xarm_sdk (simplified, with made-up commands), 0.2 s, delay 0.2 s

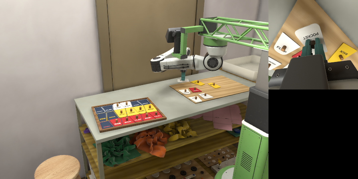R 730 -80 78, 0 0 -100, 76 -65 0, 12. Base. Camera -736 1030 762, 84 -38 -39, -42 -91 -3
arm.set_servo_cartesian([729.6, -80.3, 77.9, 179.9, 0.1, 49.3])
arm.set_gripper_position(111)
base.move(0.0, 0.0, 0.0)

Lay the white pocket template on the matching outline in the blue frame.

arm.set_servo_cartesian([726.5, 11.3, 78.2, 179.8, 0.2, 67.1])
arm.set_gripper_position(1)
base.move(0.3, -0.1, 0.0)
